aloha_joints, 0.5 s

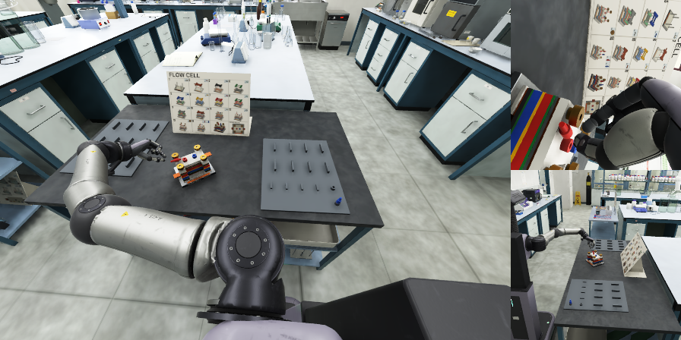R joints 89 4 -79 49 24 -71 31, 444 -534 122, -71 -12 -69, 12 -99 4, 0, tips 13 31 103, 14 47 103, 5 36 61, -8 34 54. Torso joints 709. Base. Head -86 49. Camera 57 -80 599, 5 -66 -75, -100 -7 0
[1.553, 0.066, -1.380, 0.849, 0.424, -1.244, 0.545, 0.00, 0.013, 0.031, 0.103, 0.014, 0.047, 0.103, 0.005, 0.036, 0.061, -0.008, 0.034, 0.054, 0.709, 0.000, 0.000, 0.000, -1.499, 0.852]

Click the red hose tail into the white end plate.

[1.417, -0.016, -1.430, 0.891, 0.352, -1.104, 0.358, 0.08, 0.013, 0.026, 0.105, 0.013, 0.053, 0.106, 0.005, 0.037, 0.062, -0.008, 0.034, 0.056, 0.709, 0.000, 0.000, 0.000, -1.498, 0.851]
